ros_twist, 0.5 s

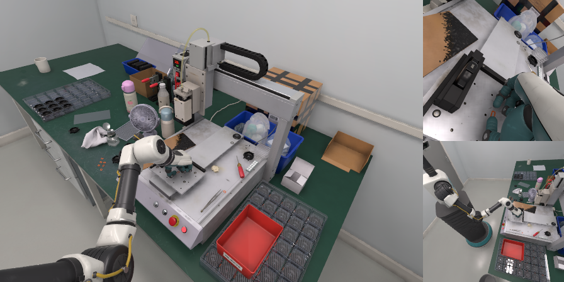R 511 -453 176, 0 0 -100, 67 -74 0, 6, tips 17 32 106, 18 63 108, 6 43 73, -10 40 65, -22 40 58. Camera -66 -498 827, 75 -9 -65, -8 -100 5

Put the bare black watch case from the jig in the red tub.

twist: {linear: {x: 0.003, y: 0.002, z: 0.069}, angular: {x: -0.18, y: 0.01, z: 0.27}}
gripper: {position: 0.012}
thumb: {thumb_x: 0.000, thumb_y: -0.008, thumb_z: 0.000}
index: {index_x: -0.001, index_y: 0.008, index_z: -0.002}
middle: {middle_x: 0.000, middle_y: -0.001, middle_z: 0.002}
ring: {ring_x: 0.000, ring_y: 0.000, ring_z: 0.003}
little: {little_x: 0.002, little_y: 0.000, little_z: 0.001}
